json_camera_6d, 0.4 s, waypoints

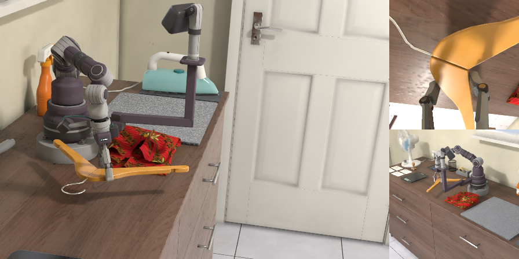R -206 95 1494, 7 92 38, -32 -34 88, 47. Camera 703, 6 -94 -34
{"arm": {"position": [-0.206, 0.095, 1.494], "rotation": [-0.946, 0.183, -0.268, -0.317, -0.342, 0.884], "gripper": 0.047}}

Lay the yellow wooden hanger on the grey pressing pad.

{"arm": {"position": [-0.216, -0.015, 1.519], "rotation": [-0.712, 0.329, -0.620, -0.701, -0.290, 0.652], "gripper": 0.037}}
